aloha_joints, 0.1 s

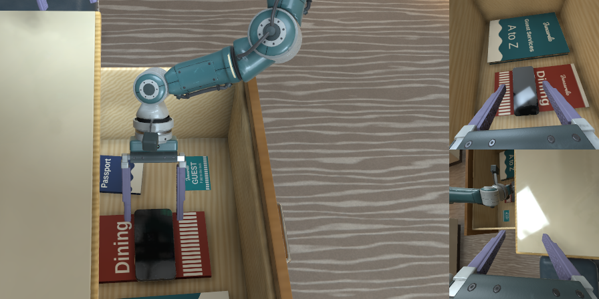R joints 72 36 -61 109 -94 87 33, 340 -45 351, 7 41 -91, 59 -75 -29, 80. L joints 45 26 -79 69 -164 72 105, 434 249 95, 43 42 -80, 70 -71 0, 80. Torso joints 555. Camera 986 738 1208, -53 -34 -78, -63 77 9
[0.790, 0.454, -1.385, 1.203, -2.861, 1.264, 1.828, 1.00, 1.252, 0.627, -1.061, 1.902, -1.633, 1.524, 0.574, 1.00, 0.555]

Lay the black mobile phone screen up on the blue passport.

[0.791, 0.455, -1.390, 1.207, -2.861, 1.264, 1.833, 1.00, 1.252, 0.627, -1.059, 1.902, -1.632, 1.525, 0.574, 1.00, 0.530]
